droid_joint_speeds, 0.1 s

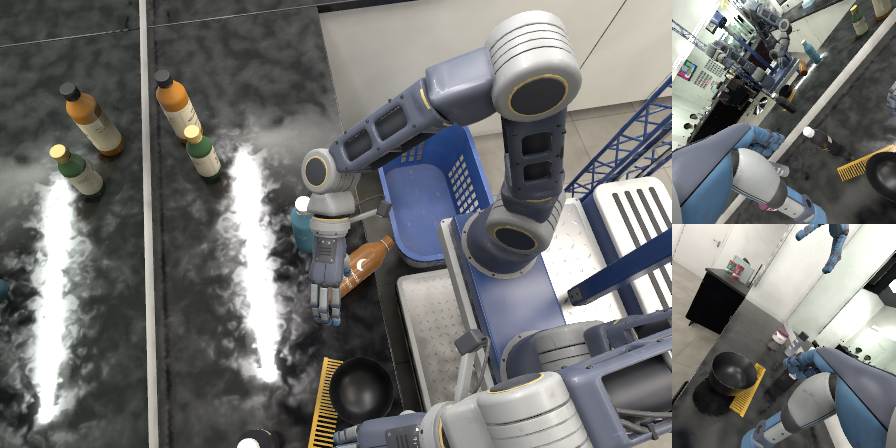R joints 37 14 28 126 62 61 -113, 563 -44 182, -9 38 -92, 41 86 31, 81, tips 12 -10 103, 18 89 104, 3 90 106, -11 90 102. L joints 0 -17 -10 108 4 52 -11, 555 180 384, 0 0 -100, -100 0 0, 81, tips 13 10 103, 18 -89 104, 3 -89 105, -11 -90 102. Torso joints 507. Camera 606 167 992, -7 -39 -92, -98 17 0

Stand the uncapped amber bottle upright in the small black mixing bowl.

[0.08, -0.03, -0.01, 0.02, -0.24, 0.09, -0.62, 0.00, 0.000, 0.000, 0.000, 0.000, 0.000, 0.000, 0.000, 0.000, 0.000, 0.000, 0.000, 0.000, 0.00, 0.00, 0.00, 0.00, 0.00, 0.00, 0.00, 0.00, 0.000, 0.000, 0.000, 0.000, 0.000, 0.000, 0.000, 0.000, 0.000, 0.000, 0.000, 0.000, 0.000]
